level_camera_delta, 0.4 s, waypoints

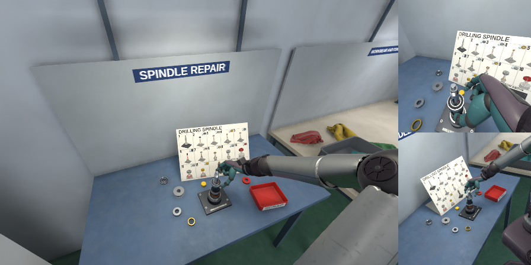R 98 604 473, -55 81 -19, -32 1 95, 39, tips 15 10 124, 15 84 125, 6 43 74, -10 40 66, -21 39 60. Base. Camera 765, 0 58 81, 100 0 0

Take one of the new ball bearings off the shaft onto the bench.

R482510494500500500499t499499500i500500500m500500500r500500500l500500500 B500500500
